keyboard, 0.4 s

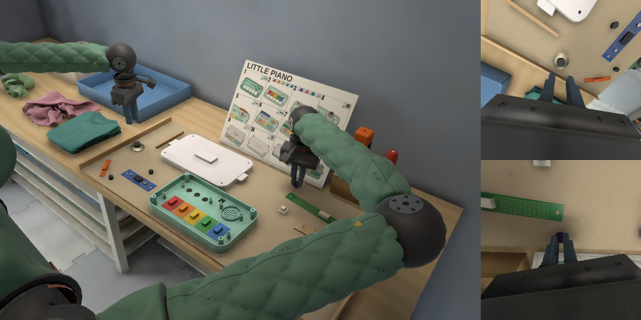R 180 765 938, 0 100 0, -92 0 40, 10. L -350 674 1144, 0 100 0, -35 0 -94, 22. Camera 802, 1 59 81, 100 -1 0

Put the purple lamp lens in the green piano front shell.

R> a22 r51 s2 q4 x10
